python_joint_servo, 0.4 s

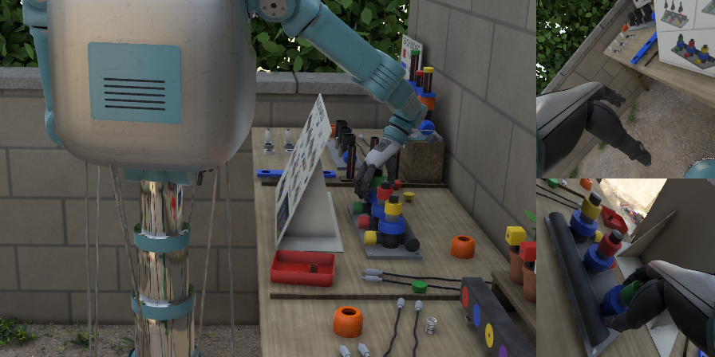R joints 27 49 -34 47 83 -97 -149, 294 -478 69, 1 1 -100, -64 77 0, 63, tips 16 8 125, 21 85 125, 4 86 126. L joints 5 4 -65 101 -28 -84 65, 282 -35 94, 0 0 -100, -100 0 0, 96, tips 15 12 123, 21 -106 124, 4 -106 125. Torso joints 520. Base. Camera -1495 -416 670, 94 11 -31, 13 -99 2
right.servo_j([0.468, 0.859, -0.596, 0.824, 1.453, -1.687, -2.603])
right.gripper.move(0.063)
right.move_thumb(0.016, 0.008, 0.125)
right.move_index(0.021, 0.085, 0.125)
right.move_middle(0.004, 0.086, 0.126)
left.servo_j([0.096, 0.066, -1.141, 1.771, -0.489, -1.468, 1.135])
left.gripper.move(0.096)
left.move_thumb(0.015, 0.012, 0.123)
left.move_index(0.021, -0.106, 0.124)
left.move_middle(0.004, -0.106, 0.125)
torso.move(0.520)
base.move(0.000, 0.000, 0.000)

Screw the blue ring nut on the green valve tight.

right.servo_j([0.534, 0.829, -0.693, 0.833, 1.329, -1.751, -2.797])
right.gripper.move(0.054)
right.move_thumb(0.015, 0.011, 0.124)
right.move_index(0.021, 0.081, 0.125)
right.move_middle(0.004, 0.081, 0.125)
